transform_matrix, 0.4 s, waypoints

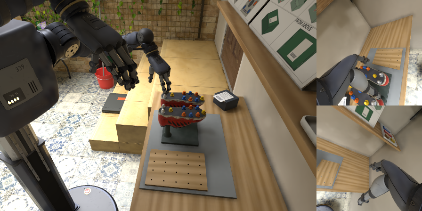R 438 55 613, 0 0 -100, 100 0 0, 96, tips 15 -12 123, 21 106 124, 4 106 125, -13 107 122, -28 104 102. L 361 441 344, 0 0 -100, -91 41 0, 96, tips 15 12 123, 24 -106 124, 7 -106 125, -10 -40 66, -22 -39 60. Base. Camera 718 -269 843, -35 71 -61, 89 45 0
right matrix: -0.001 1.000 0.000 0.438 1.000 0.001 0.000 0.055 0.000 0.000 -1.000 0.613; gripper: 0.096; thumb: 0.015 -0.012 0.123; index: 0.021 0.106 0.124; middle: 0.004 0.106 0.125; ring: -0.013 0.107 0.122; little: -0.028 0.104 0.102
left matrix: -0.408 -0.913 0.000 0.361 -0.913 0.408 0.003 0.441 -0.003 0.001 -1.000 0.344; gripper: 0.096; thumb: 0.015 0.012 0.123; index: 0.024 -0.106 0.124; middle: 0.007 -0.106 0.125; ring: -0.010 -0.040 0.066; little: -0.022 -0.039 0.060
base: 0.000 0.000 0.000

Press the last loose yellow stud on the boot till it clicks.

done
